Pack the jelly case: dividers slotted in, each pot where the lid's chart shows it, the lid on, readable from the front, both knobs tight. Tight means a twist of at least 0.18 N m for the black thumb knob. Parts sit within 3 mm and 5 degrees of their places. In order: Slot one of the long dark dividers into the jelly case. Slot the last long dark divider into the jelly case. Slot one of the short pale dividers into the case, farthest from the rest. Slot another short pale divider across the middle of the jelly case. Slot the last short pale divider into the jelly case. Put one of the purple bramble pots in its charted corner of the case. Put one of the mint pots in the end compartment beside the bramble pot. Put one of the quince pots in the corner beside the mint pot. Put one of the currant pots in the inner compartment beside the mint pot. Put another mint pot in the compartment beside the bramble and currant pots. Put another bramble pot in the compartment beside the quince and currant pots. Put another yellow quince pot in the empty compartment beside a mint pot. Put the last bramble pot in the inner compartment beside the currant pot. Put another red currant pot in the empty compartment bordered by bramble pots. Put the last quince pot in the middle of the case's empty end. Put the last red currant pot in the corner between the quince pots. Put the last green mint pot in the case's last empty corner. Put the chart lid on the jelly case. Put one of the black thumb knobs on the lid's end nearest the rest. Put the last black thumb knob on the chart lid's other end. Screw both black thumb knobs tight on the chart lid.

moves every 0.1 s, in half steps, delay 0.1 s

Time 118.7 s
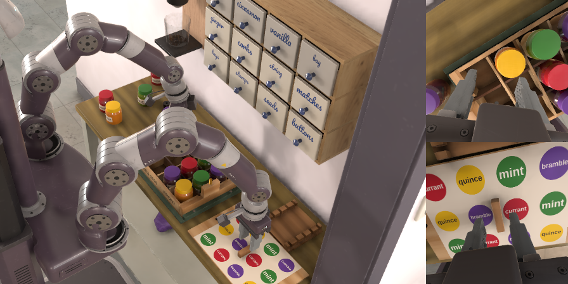C544 R541827492501600500559500419036e491721488 L494812590523597499493500400058e428716573

L442508594500472500500
L450514598500472500500
L456518598502472501500
L464518583502476501500
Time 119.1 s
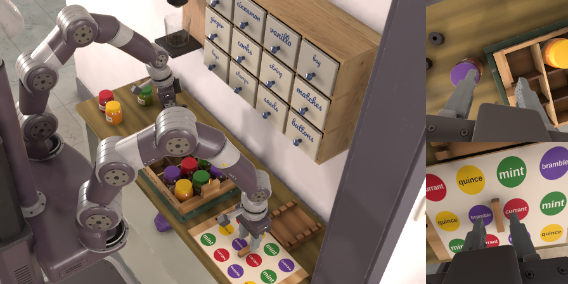C544 R541827492501600500559500419036e491721488 L483814610524597503514499401058e422715579

L477514560502484501500
L486508535502490501500
hold
hold
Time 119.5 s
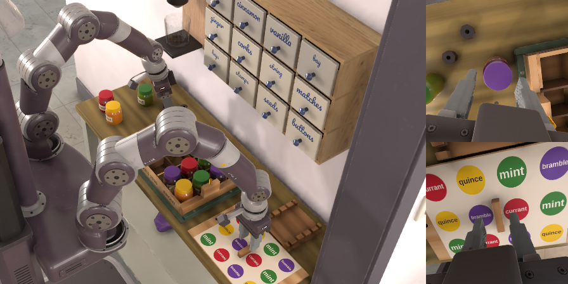C544 R541827492501600500559500419036e491721488 L478817621523597506525500403058e422717585

hold
hold
L501514498500500500507
L502532494
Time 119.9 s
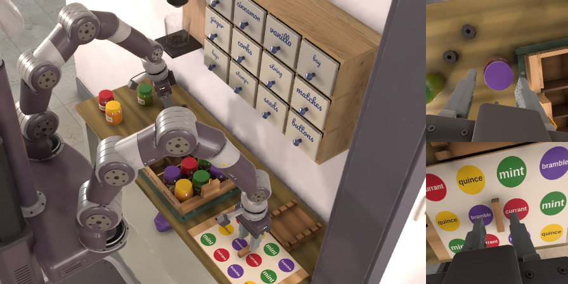C544 R541827492501600500559500419036e491721488 L478817621523597506525500403060e422717585

L502538494
L499534498
L498522499
R498498499 L498506499
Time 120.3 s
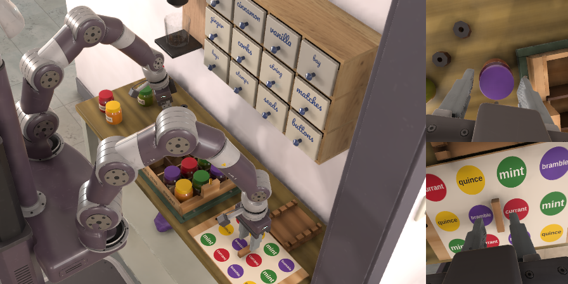C544 R541827492501600500559500419036e491721488 L479825620523597506525500403065e426721588

hold
hold
L498498499498502499460
L498498499498502499460
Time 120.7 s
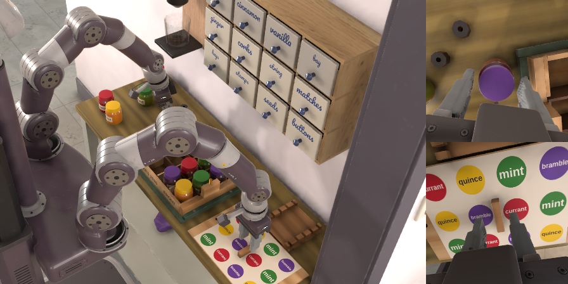C544 R541827492501600500559500419036e491721488 L479825620523597506525500403065e426721588

L498498499500500500460
L498498499500500500490
L498498499500500500490
L498498501500500500490
L498496499
L498480499
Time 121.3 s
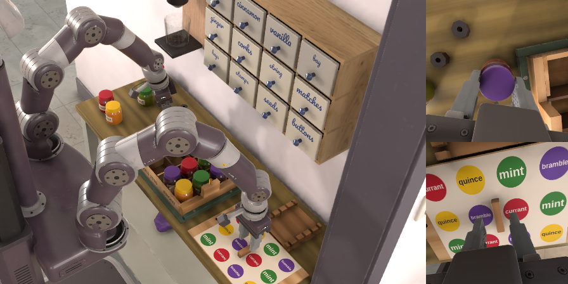C544 R541827492501600500559500419036e491721488 L479825620523597505524499403047e425721588

L499460498
L502432486500504500500
L505412466500508500500
L510412443500514500500
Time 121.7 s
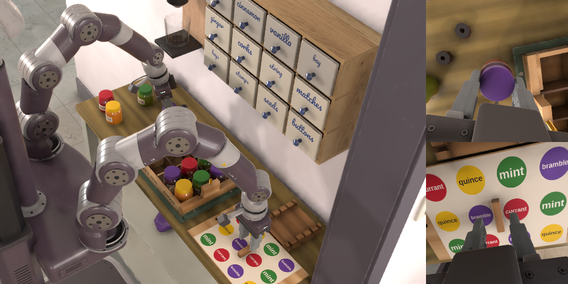C544 R541827492501600500559500419036e491721488 L479817619523597505523499403047e422717585

L512428420500520500500
L516444405500524500500
L519458395498526499500
L518474391498528499500
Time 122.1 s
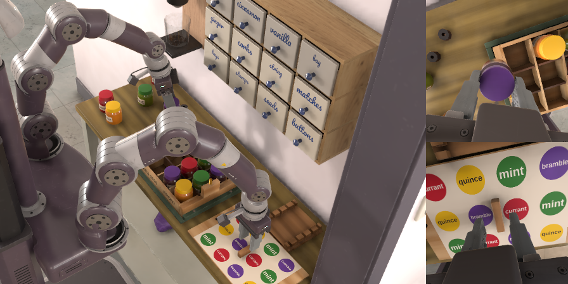C544 R541827492501600500559500419036e491721488 L482802603523597503510501401047e416710574

L518492393498528499500
L515524402498524499500
L513550416498520499500
L507552444498512499500
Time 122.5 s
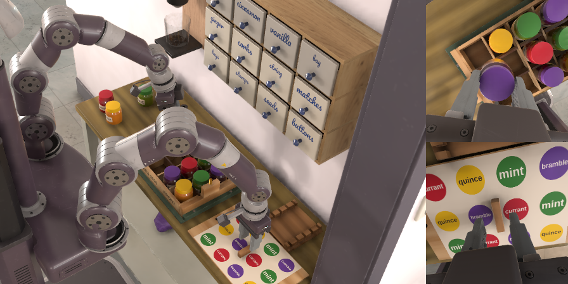C544 R541827492501600500559500419036e491721488 L486801581523597498491500400047e416709567

L502540471498506499500
L499522489
L497506497
hold
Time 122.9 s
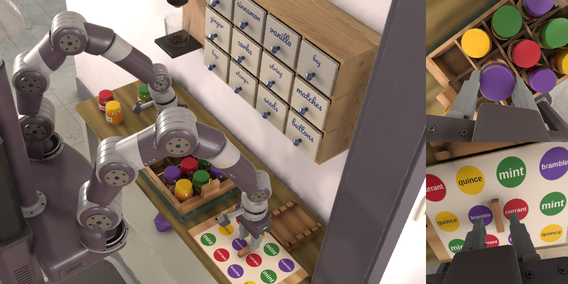C544 R541827492501600500559500419036e491721488 L488810573523597496485500401047e420712566

hold
L498508499
L499520498500502500500
L499528498
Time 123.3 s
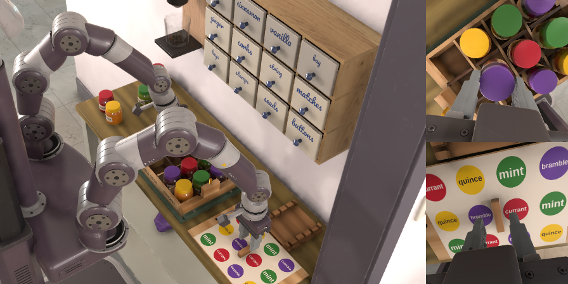C544 R541827492501600500559500419036e491721488 L488812573523597496485500401047e421712566

L498530499
L496538499
L498542499
L498534501
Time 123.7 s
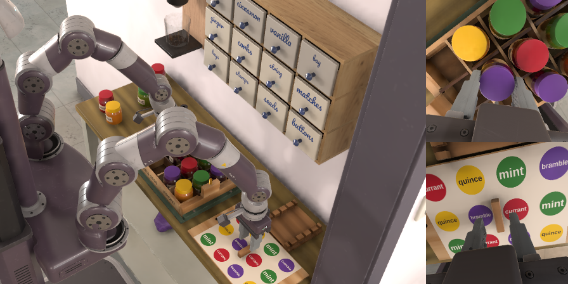C544 R541827492501600500559500419036e491721488 L488820573523597496484499401047e425715567

L498520501
hold
hold
hold
L496502499500500500510
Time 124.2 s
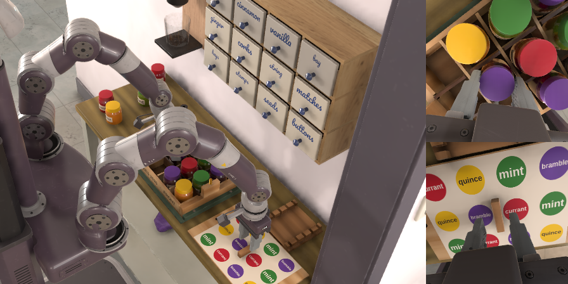C544 R541827492501600500559500419036e491721488 L488824573523597496484500401047e428717567

hold
hold
hold
L498488501
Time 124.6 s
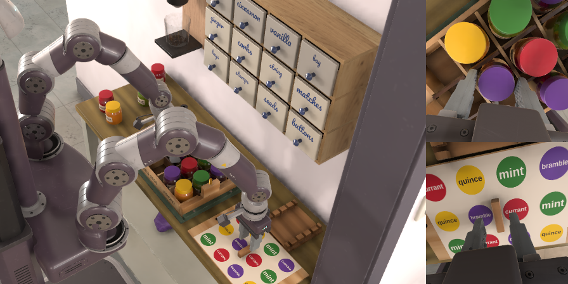C544 R541827492501600500559500419036e491721488 L488824573523597496484500401057e428717567

L498472501
L483456510
L454446522501502502500
L426454535500502506500
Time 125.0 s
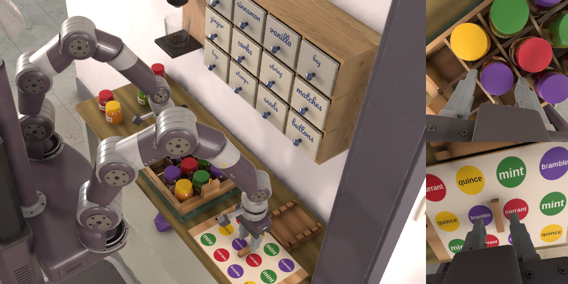C544 R541827492501600500559500419036e491721488 L487819573523597496484500401057e424715567

L406476546500504508500
L399492550502504509500
L394500551504504509500
L395502556504504509500
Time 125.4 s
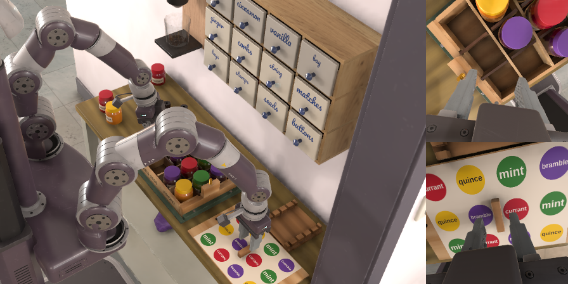C544 R541827492501600500559500419036e491721488 L469813582519598495481499402057e410709568

L398504559504504509500
L402504566503504511500
L409504574503504511500
L416506584503502511500
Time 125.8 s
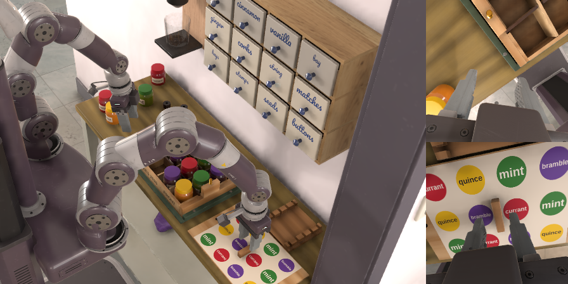C544 R541827492501600500559500419036e491721488 L445813597513599496478499402057e399707569

L426506591503502511500
L439506597505504512500
L448506604506504510500
L456508606504504509500
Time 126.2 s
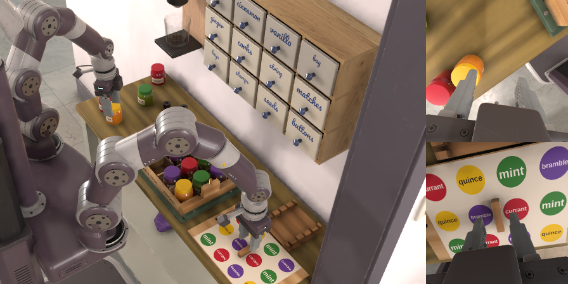C544 R541827492501600500559500419036e491721488 L432814614507600497476499403057e399708576

L462506606504504509500
L468506593506504510500
L475504566
L485500537
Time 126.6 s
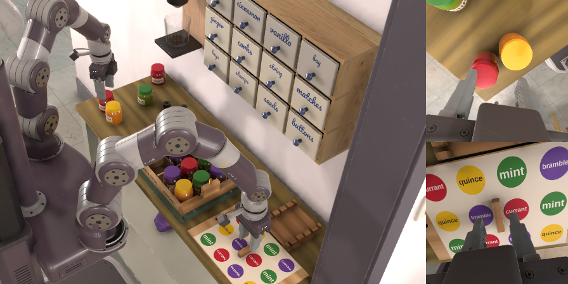C544 R541827492501600500559500419036e491721488 L424816635501600498473498404057e402712589

hold
L497500503
hold
hold
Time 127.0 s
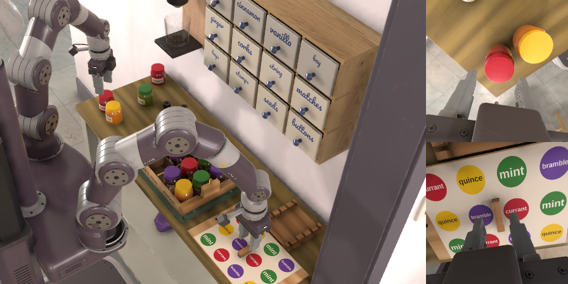C544 R541827492501600500559500419036e491721488 L422816640500600499473499404057e402713592

hold
hold
L501498498
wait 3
L502506494500500500508
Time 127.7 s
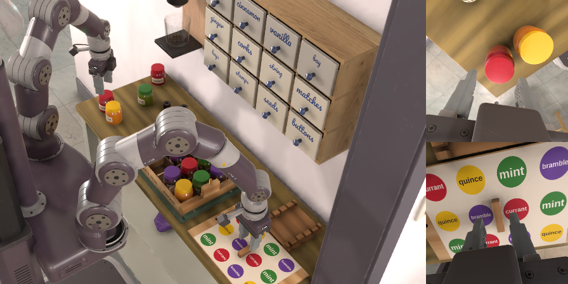C544 R541827492501600500559500419036e491721488 L423816640500600500473500404057e402713592

L503516490
L502530492500502500500
L501540496
L501536498
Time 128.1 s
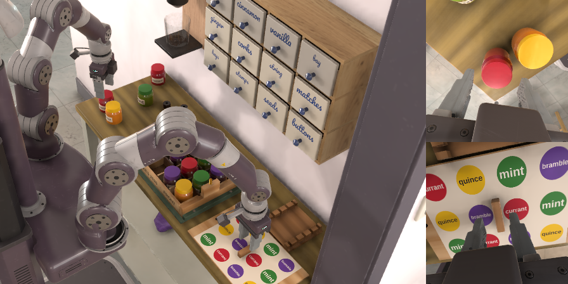C544 R541827492501600500559500419036e491721488 L423820639500600499472499404065e403715594

L498522499
L498510499
L499502498
hold
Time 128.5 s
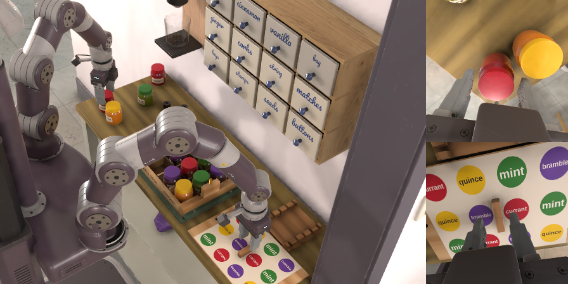C544 R541827492501600500559500419036e491721488 L424826639500600499472499404065e405717596

hold
L498498499500500500460
L498498499500500500460
L498498499500500500460
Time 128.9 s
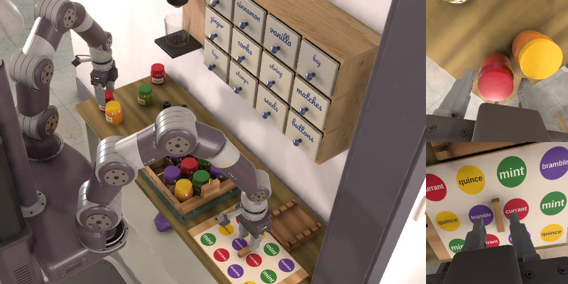C544 R541827492501600500559500419036e491721488 L424826639500600499472499404060e405717596

L498500499500500500490
L498500499500500500490
L498500499500500500490
L498496499
L498482499
L498460499
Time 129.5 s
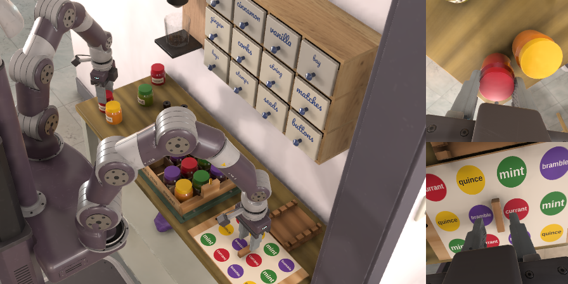C544 R541827492501600500559500419036e491721488 L423825639499600499472499404047e404717596

L499430496
L497408489
L493410467
L493430442498498499500
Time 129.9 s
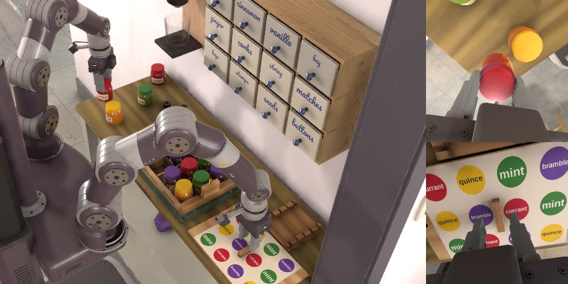C544 R541827492501600500559500419036e491721488 L423810637500600500472500404047e401711589

Re500502500 L510462420498496499500e482468437
L533492405498496499500
L550508402498496499500
L558510404498496499500
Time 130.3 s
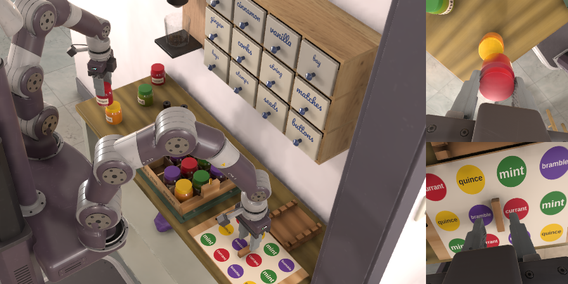C544 R541827492501600500559500419036e491721488 L427804620499600500474500403047e397705575

L563508408498496499500
L567508411499496498500
L568508413499496498500
L570508414497496497500
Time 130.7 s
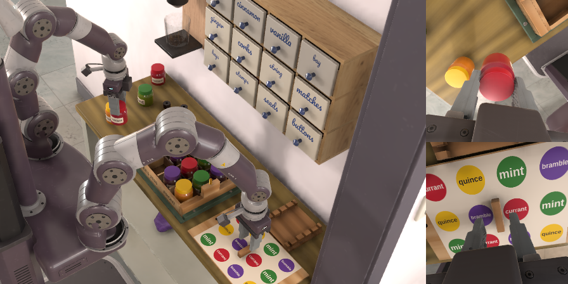C544 R541827492501600500559500419036e491721488 L441806600499600501477500403047e398705568

L572508414497494497500
L572508414
L573508417498496499500
L573508419498496499500
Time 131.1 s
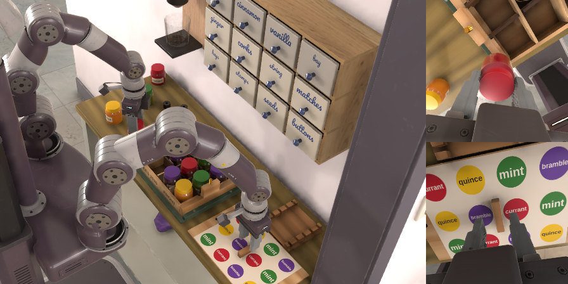C544 R541827492501600500559500419036e491721488 L457808582499600501481500402047e406706566

L564506429497496497500
L555504439497496497500
L546504448
L537504458499498498500
